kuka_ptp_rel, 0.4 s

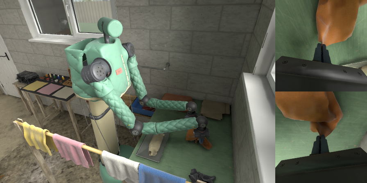R joints 24 -6 -16 79 -1 -97 -91, 826 -22 890, 12 0 -99, 94 32 11, 3. L joints 13 3 -14 97 4 -104 -17, 722 140 890, 8 1 -100, -52 -85 -6, 3. Torso joints 944. Base. Camera 780 -1052 1974, -36 77 -53, 92 39 -6

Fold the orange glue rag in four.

R: PTP_REL {A1 -2.98, A2 0.45, A3 0.19, A4 8.15, A5 -1.27, A6 -2.19, A7 3.02}
R: GRIP(3.8)
L: PTP_REL {A1 0.44, A2 4.17, A3 -3.03, A4 4.57, A5 3.65, A6 -0.13, A7 -9.63}
L: GRIP(3.7)
